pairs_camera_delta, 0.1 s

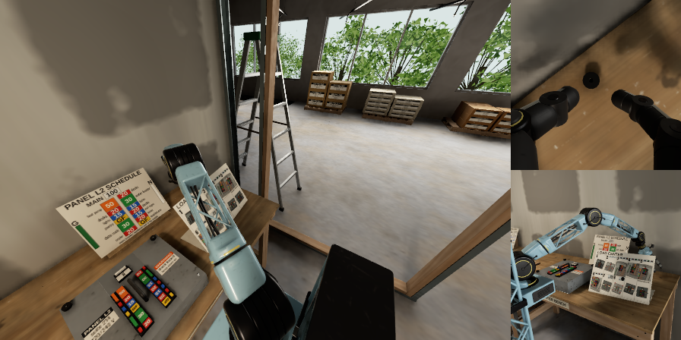R -530 83 1234, -12 53 84, 95 -18 25, 36, tips 0 -31 176, 30 124 157, 0 28 178, -30 122 159. Base. Camera 836, 0 -83 -56

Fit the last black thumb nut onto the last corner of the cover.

position x=-5 y=+11 z=+12 grip=+1 thumb thumb_x=+0 thumb_y=+1 thumb_z=+0 index index_x=+0 index_y=+0 index_z=+0 middle middle_x=+0 middle_y=+0 middle_z=+0 ring ring_x=+0 ring_y=+3 ring_z=-3 | base forward=+0 left=+0 turn_left=+0.0
